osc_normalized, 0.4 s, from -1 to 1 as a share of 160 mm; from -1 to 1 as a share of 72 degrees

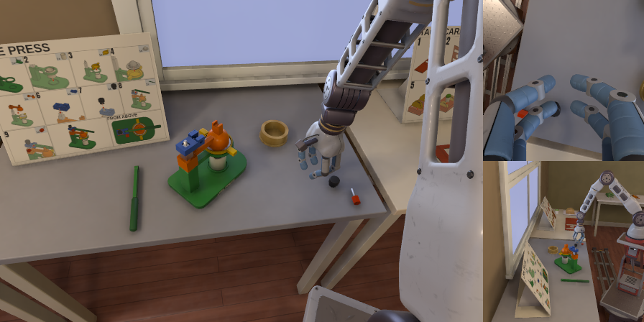R 310 -468 960, 1 0 -100, 79 -62 1, 17, tips 19 -17 146, 18 16 146, -18 16 146, -18 -16 146. Base. Camera 351 78 1565, 18 -62 -76, -93 -35 6

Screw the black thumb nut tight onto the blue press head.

[-0.352, -0.268, -0.253, -0.001, 0.005, 0.240, 0.70, 0.000, -0.012, 0.006, 0.000, 0.015, 0.005, 0.000, 0.014, 0.005, 0.000, -0.015, 0.004, 0.000, 0.000, 0.000]
